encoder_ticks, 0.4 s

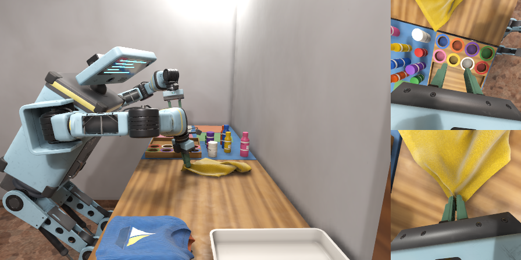R joints 131 21 -101 99 -95 70 -137, 539 -27 40, 20 13 -97, 59 -81 1, 6. L joints 142 61 -81 113 109 -95 -33, 472 269 232, 14 -20 -97, -99 -4 -14, 41. Torso joints 305. Base. Camera 540 -1166 455, 3 98 -22, 100 -2 2
3534,2287,894,3175,970,2848,490,6,3665,2746,1128,3328,3284,965,1669,41,305,0,0,2048

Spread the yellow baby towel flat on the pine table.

3556,2339,880,3253,1010,2870,443,7,3666,2745,1128,3328,3284,964,1670,41,304,0,0,2048
